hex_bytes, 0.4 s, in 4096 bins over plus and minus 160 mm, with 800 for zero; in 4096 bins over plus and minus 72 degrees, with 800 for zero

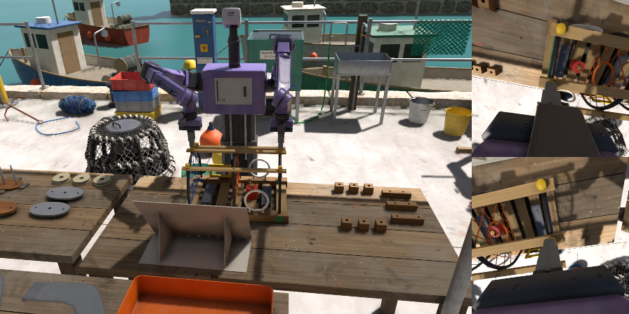R -216 730 1540, 0 100 -2, -99 0 10, 0. L 180 730 1501, 0 100 -2, -99 0 11, 0. Base. Camera 1033, -1 46 89, 100 2 0

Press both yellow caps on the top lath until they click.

8117FF6F3800800800FFF8177FA6ED800800800FFF800800800
